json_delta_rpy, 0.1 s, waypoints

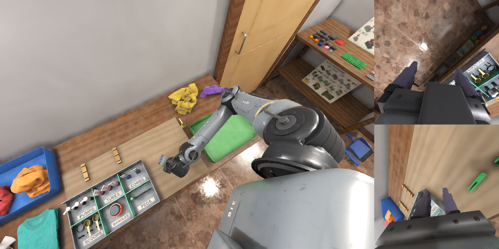R 378 -131 135, 53 -4 -84, -83 -19 -52, 31. L 300 400 179, 0 0 -100, 100 0 0, 94. Base. Camera 190 -54 931, 21 -38 -90, -87 -48 0

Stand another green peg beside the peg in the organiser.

{"right": {"position": {"x": -29.6, "y": -11.2, "z": -21.6}, "rotation": {"roll": 16.3, "pitch": 6.0, "yaw": -5.7}}, "left": {"position": {"x": -0.5, "y": 0.0, "z": -0.6}, "rotation": {"roll": 0.2, "pitch": 0.1, "yaw": -0.2}}, "base": {"forward": 0.1, "left": 0.4, "turn_left": 0.0}}
